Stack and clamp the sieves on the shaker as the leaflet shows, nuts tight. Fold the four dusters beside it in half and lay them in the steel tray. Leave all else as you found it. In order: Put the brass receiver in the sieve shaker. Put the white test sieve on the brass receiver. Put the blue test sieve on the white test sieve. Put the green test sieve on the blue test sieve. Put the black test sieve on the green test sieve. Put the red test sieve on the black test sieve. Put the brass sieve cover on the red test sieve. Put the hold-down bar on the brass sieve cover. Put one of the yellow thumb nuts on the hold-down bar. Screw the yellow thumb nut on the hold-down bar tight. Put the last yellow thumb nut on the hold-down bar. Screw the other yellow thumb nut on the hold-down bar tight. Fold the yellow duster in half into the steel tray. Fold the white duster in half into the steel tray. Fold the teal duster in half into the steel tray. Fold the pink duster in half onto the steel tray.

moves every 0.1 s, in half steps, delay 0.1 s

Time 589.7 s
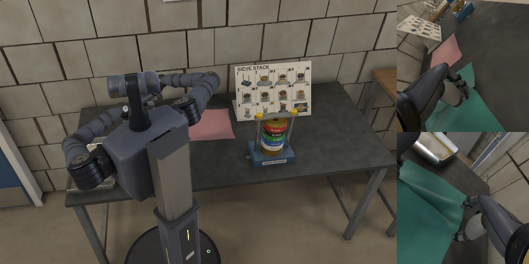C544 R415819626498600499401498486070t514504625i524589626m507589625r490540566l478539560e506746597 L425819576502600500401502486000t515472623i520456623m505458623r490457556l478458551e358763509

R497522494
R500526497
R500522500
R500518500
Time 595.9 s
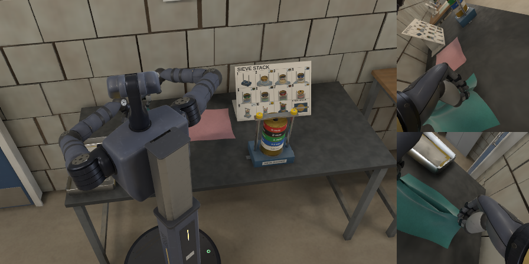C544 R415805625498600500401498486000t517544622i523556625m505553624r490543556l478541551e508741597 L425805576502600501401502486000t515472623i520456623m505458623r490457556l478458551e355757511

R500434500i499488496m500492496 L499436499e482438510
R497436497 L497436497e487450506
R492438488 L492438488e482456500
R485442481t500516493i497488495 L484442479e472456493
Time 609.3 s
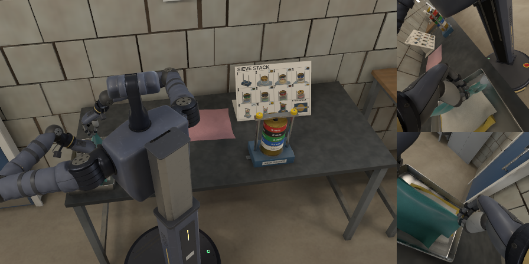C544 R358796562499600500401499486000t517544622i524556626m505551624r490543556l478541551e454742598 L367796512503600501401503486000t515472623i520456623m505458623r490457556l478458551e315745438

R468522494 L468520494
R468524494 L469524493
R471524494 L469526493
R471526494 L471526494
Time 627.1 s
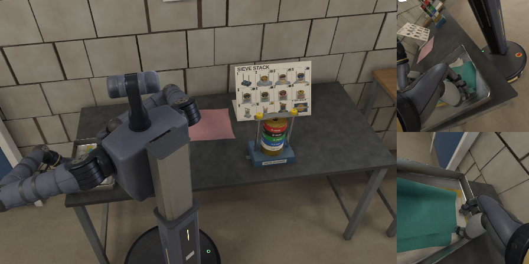C544 R370823563499600501418499557036t515521625i523573626m506573625r490540566l479539560e458762593 L348820508502600501401502486000t515472623i520456623m505458623r490457556l478458551e317751433

R501508499t500499500
R500504500
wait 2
Ri501500499
Rt500497500i501502499m500502500
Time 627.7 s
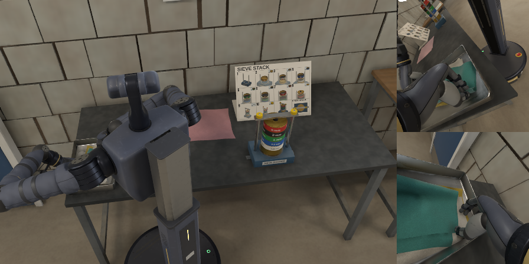C544 R370825562499600501418498557037t515521624i523573626m506574625r490540566l479539560e458762593 L348820508502600501401502486000t515472623i520456623m505458623r490457556l478458551e317751433

R499504501t500496500
Rt500494500i500504500m500504500
R497502503t500494500i500504500m500504500
R497502503t500492500i500506500m500506500
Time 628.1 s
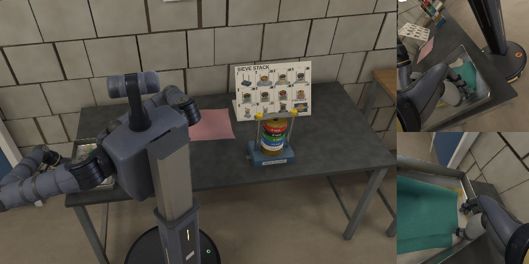C544 R370825563499600501418499557044t515518624i524576625m506577625r490540566l479539560e458762593 L348820508502600501401502486000t515472623i520456623m505458623r490457556l478458551e317752433

Rm500503500
Rt500494500m500501500
Ri500502501
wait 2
Rt500498500i499501500
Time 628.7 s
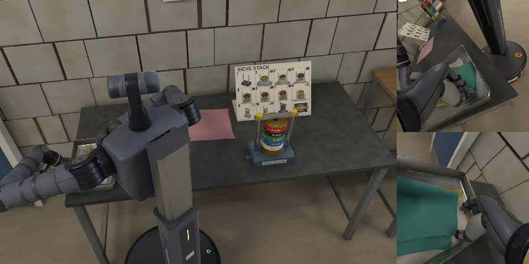C544 R369825563499600501418498557052t515512624i524580626m506579625r490540566l479539560e457762593 L348820508502600501401502486000t515472623i520456623m505458623r490457556l478458551e317751433

Rt500499500
R500504500497500497500
R500506500496500496500t500500501i500500501
R500504500
R500504500t501501501
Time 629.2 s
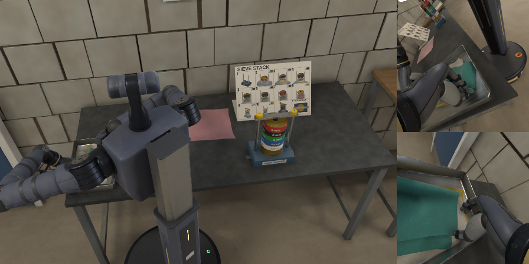C544 R369825563500600499418500557052t515513625i523580626m506579625r490540566l479539560e457762593 L348820508502600501401502486000t515472623i520456623m505458623r490457556l478458551e317751433

R500506500500500497500i501500500
Rt501501500i501500499
Ri501500499
Rt500502500
R500506500499500499500t500498500i501503500m500503500
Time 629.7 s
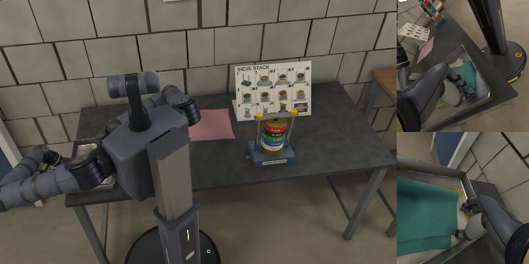C544 R369825563501600499418501557051t515514625i524580625m506580625r490540566l479539560e457762593 L348820508502600501401502486000t515472623i520456623m505458623r490457556l478458551e317751433

hold
R497506503t500496499i500505500m500504500
R496506504t500496499i500506500
R496504504t500495499i500507500m500502500
Rt500494500i500509501m500503501
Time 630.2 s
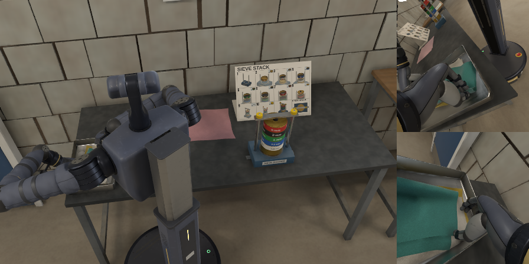C544 R368825563501600499418501557058t515510624i524582625m507583625r490540566l479539560e456762593 L348820508502600501401502486000t515472623i520456623m505458623r490457556l478458551e317751433

Rt500495500i500508500m500502500
Rt500496500i500507500
Rt500500501
Rt500502500
hold
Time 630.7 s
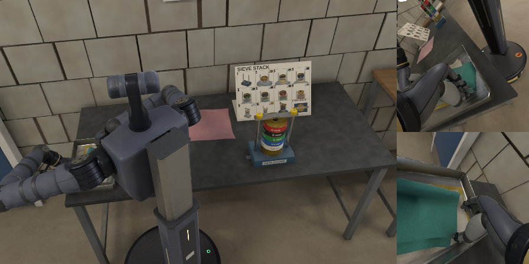C544 R368825563501600499418501557065t515508624i524589626m507586625r490540566l479539560e456762593 L348820508502600501401502486000t515472623i520456623m505458623r490457556l478458551e317751433

Ri500502501
hold
Ri500500501
hold
Rt500498500i501501499m500502500
R497506500
R492506500
R489504499i500501500
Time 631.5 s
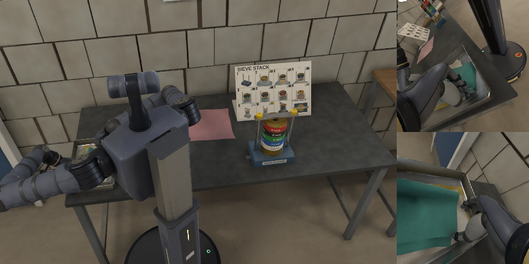C544 R367825563500600499418501557066t515507624i524589625m507587625r490540566l479539560e456762592 L348820508502600501401502486000t515472623i520456623m505458623r490457556l478458551e317751433

R487504498i500500501
R486504496
R486504496
R489506499i500499500
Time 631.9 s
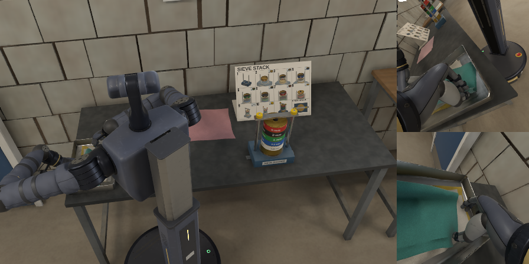C544 R364825563500600500418501557067t515506624i524588626m507587625r490540566l479539560e453762591 L348820508502600501401502486000t515472623i520456623m505458623r490457556l478458551e317751433

R492506500t500498500i500501499m500502500
R494502500
R497500500
R500490500i501502500e496488504
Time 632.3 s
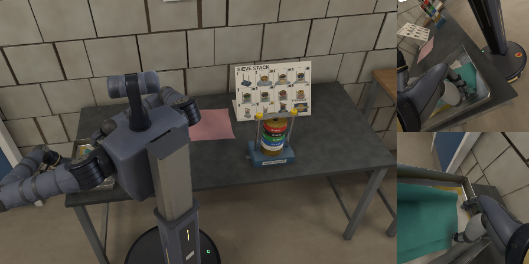C544 R363825563501600499418501557069t515505624i523588625m507589625r490540566l479539560e452762591 L348820508502600501401502486000t515472623i520456623m505458623r490457556l478458551e317752433

R500480500
R500468500
R500456500
R500450500i500499500
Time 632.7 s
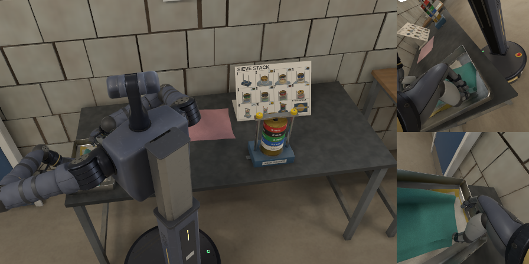C544 R363818563501600499418501557070t515505624i524590625m507589625r490540566l479539560e451759592 L348820508502600500401502486000t515472623i520456623m505458623r490457556l478458551e317752433

R500446500
R500456500e497474508
R500470500
R500484500
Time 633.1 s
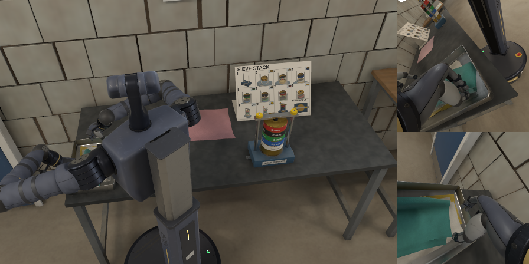C544 R363809563501600499418501557070t515504624i524589625m507589625r490540566l479539560e451754594 L348820508502600501401502486000t515472623i520456623m505458623r490457556l478458551e317752433

hold
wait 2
Lt502482495i500507497m500505497
Lt501488498i502499500m501496500r500501503l500500501
Lt500496500i503486503m501483502r500501504l501502505
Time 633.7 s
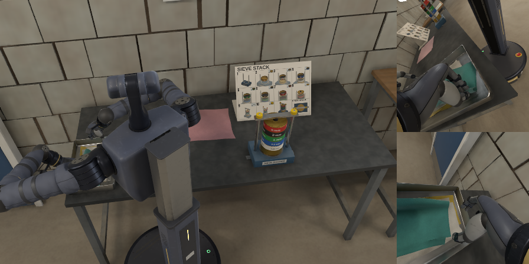C544 R363808563501600499418502557070t515504624i524589625m507589625r490540566l479539560e451754594 L348820508502600500401502486000t515472623i521456623m505458623r490457556l478458551e317752433

Lt500500501i501480502m501479502r500502508l501503507
Lt500502501i502480502m500480501r500501505l501502506
Li500486499m500490501r500500502l500501504
Li500494499m500497500r500500502
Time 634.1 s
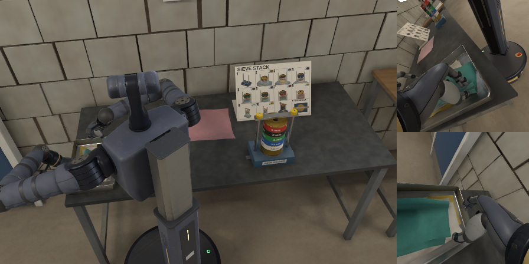C544 R363808563501600499418502557070t515504624i524589625m507589625r490540566l479539560e451754594 L348820508502600500401502486019t515471624i524438626m506435625r490459563l479461558e317752433

hold
hold
Lr500500502
L497496500
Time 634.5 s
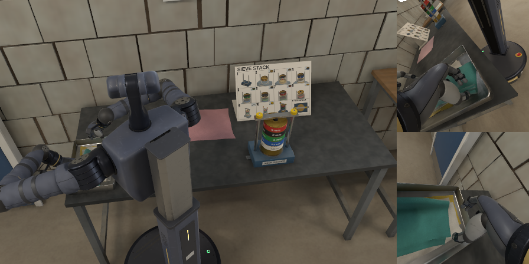C544 R363808563501600499418502557070t515504624i524589625m507589625r490540566l479539560e451754594 L348820508502600500401502486022t515472625i523435625m506434625r490459565l478461559e317752433

L497490500
L497480500
L500470500
L501460499t500507500i500493500m500494500
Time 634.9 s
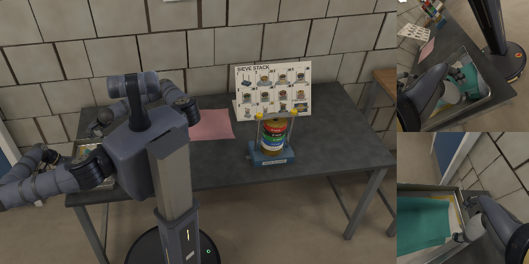C544 R363808563501600499418502557070t515504624i524589625m507589625r490540566l479539560e451754594 L347816508502600501401502486022t515472625i523435625m506434625r490459566l478461559e317750433

L503452500t500509500i500491500m500491500
L507446502t500506500i500494500m500495500
L515444502t500510500i500490500m500490500
L521448503t500512500i500489500m500489500e496480504
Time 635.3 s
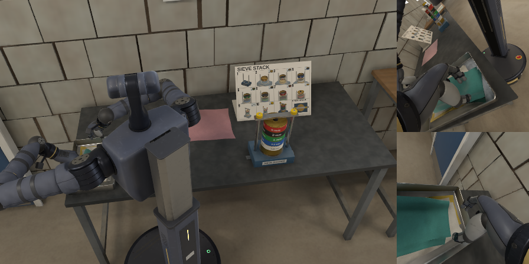C544 R363808563501600499418502557070t515504624i524589625m507589625r490540566l479539560e451754594 L348806509502600501401502486037t515479625i523427625m506427625r490459566l478461559e316747432

L521456503e496480504
L518470502
L511486501i500498500m500498500
hold
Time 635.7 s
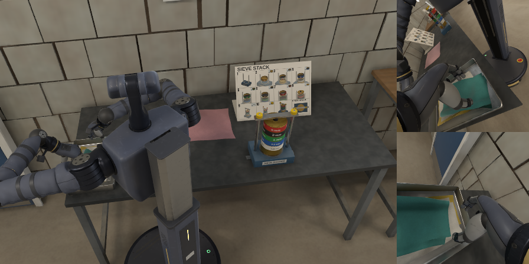C544 R363808563501600499418502557070t515504624i524589625m507589625r490540566l479539560e451754594 L353797509502600500401502486059t515491625i523416625m506416625r490459566l478461559e316744432

hold
hold
R499482511500492500500t500502500i500498500m500499500 L500500500t500501500i500499500m500499500
R499464525501482501500t501508500i499495500m500496500r500500499l500500499
R502452547501476501500t500504500i500497500r500500501l500500499
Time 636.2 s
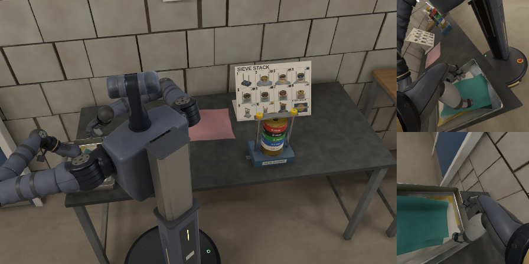C544 R363804565501600500414501552066t515506624i524587625m507588625r490540566l479539560e453751596 L353797509502600501401502486061t515491625i524415625m506415625r490459566l478461559e316744432

R504448558501472501500t500508500i499495500m500496500r500500499 L503500503
R505462547500468503500t500499500i500500501m500499500r500500501l500500501 L513498515500496500500
R504486529499464501500l500500501 L525498528500490500500
R505496520500464500500i500502500e526484508 L539498543500486500500
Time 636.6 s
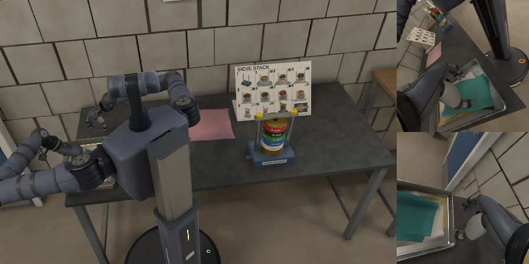C544 R364796575500600500404500530060t515510624i524585626m507585625r490540566l478539560e462745600 L356797512502600500402502482061t515492625i524415625m506415625r490459566l478461559e315744435

R506498519500466500500e526482508 L548498554500482500500
R509498525499466501500 L553498560500480500500
R510498532499464501500 L553498560500480500500
R509498534500464500500 L553496560500480500500e502500560
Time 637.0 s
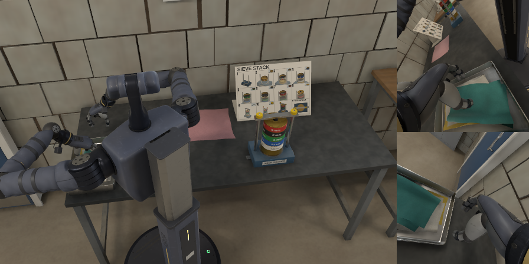C544 R365796580500600500400500503062t515509624i523586625m507585625r490540566l478539560e467742601 L367797525502600500405502468061t515492625i524415625m506415625r490459566l478461559e315746447

R511498533500466500500 L552496558501480501500
R510498532500464500500 L552496558503480500500
R510498532500464500500 L554498557501480499500
R509498534500464500500 L552498558500480500500
